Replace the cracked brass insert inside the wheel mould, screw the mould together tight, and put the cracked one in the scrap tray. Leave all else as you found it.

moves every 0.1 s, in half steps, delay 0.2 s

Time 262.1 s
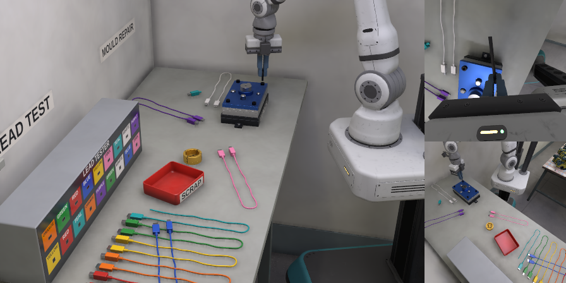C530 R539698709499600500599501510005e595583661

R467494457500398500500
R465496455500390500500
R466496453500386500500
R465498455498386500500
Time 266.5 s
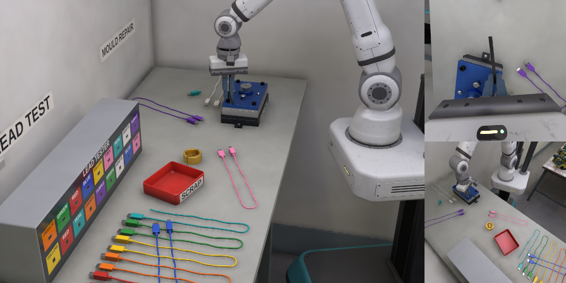C530 R511701673500600500401500486005e581586653

R496502501500580500500
R496502501500590500500
R495502503500592500500
R495502503500592498500
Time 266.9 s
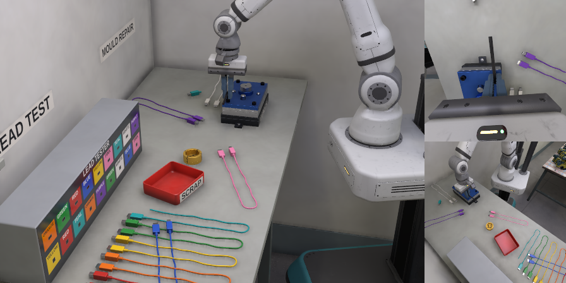C530 R510701673500600500403500526005e581586653

R497502503500592500500
R497502503500592500500
R499502504500592500500
R499502504499592498500
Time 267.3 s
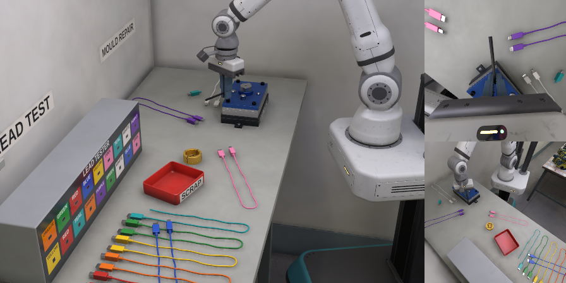C530 R509701674500600500439500579005e580586653

R501502504498592500500
R501502504500592500500
R501502504500592500500
R503502503500592498500
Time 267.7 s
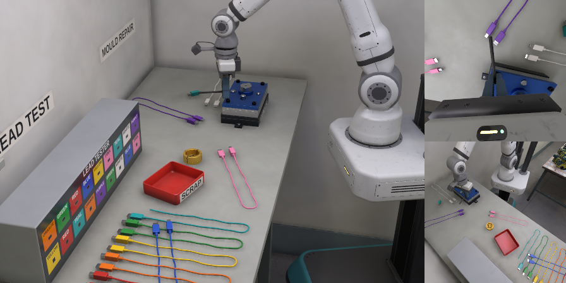C530 R509702675500600500500500600005e580586654

R503502503500592500500
R504502501500592500500
R504502501498588500500
R504502501498568500500
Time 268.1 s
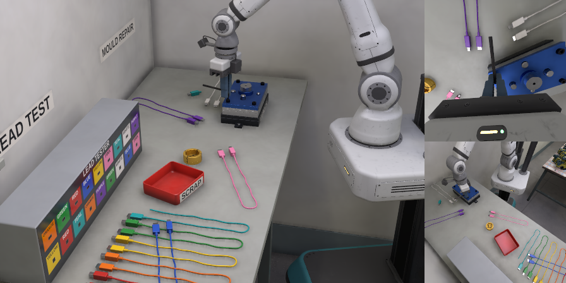C530 R509702676500600500561500579005e580586654

R502502499500546500500
R502502499500534500500
R502502499500530500500
R502502499498530500500
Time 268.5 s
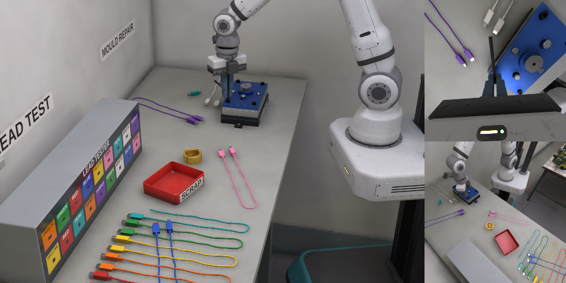C530 R510702676500600500592500540005e580586654

R502502499498534500500
R502502499500554500500
R505502497500576500500
R505502497500590500500
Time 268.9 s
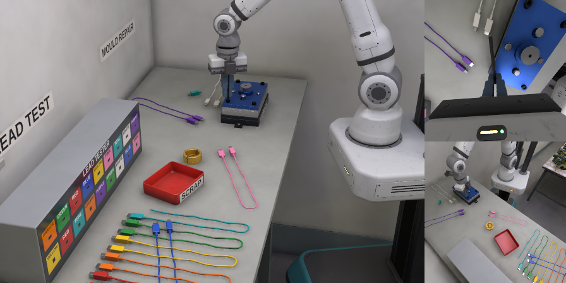C530 R510702677500600500598500518005e580586654

R505502495498592500500
R503502495498592500500
R503502495498592500500
R503502495500592500500
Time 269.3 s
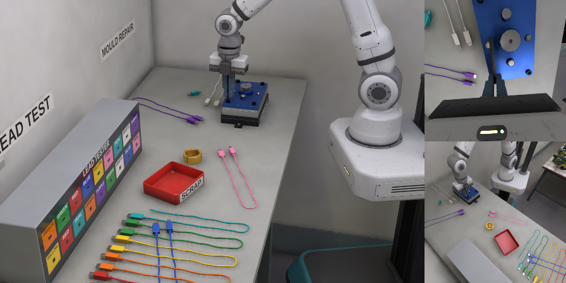C530 R511702676500600500592500460005e581586654

R501502494500586500500
R501502496500556500500
hold
R499502498
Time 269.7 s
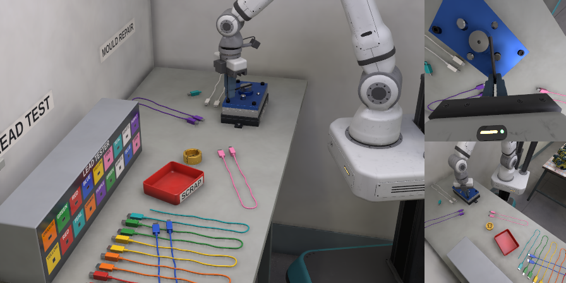C530 R512702676500600500549500413005e582585654

hold
R499502498498504500500
R499502498498526500500
R499502496500548500500
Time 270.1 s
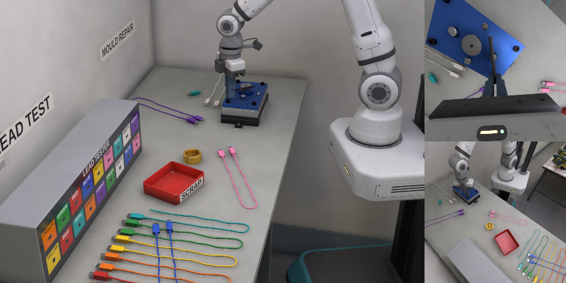C530 R512702675500600500540500408005e582585653

R499502494500562500500
R499502496500560500500
R499502496500540500500
hold
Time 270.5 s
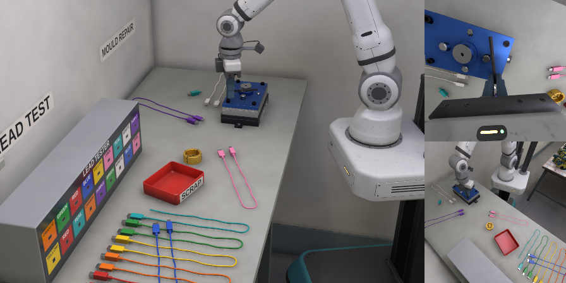C530 R512702675500600500507500400005e582585653

hold
hold
R498502500500492500500
R498500500500484500500
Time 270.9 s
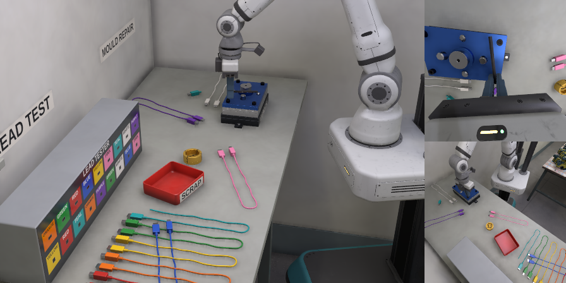C530 R512702675500600500495500400005e582585653

R498494500
R498486500498494500500
R498474500498492501500
R498466500500480502500
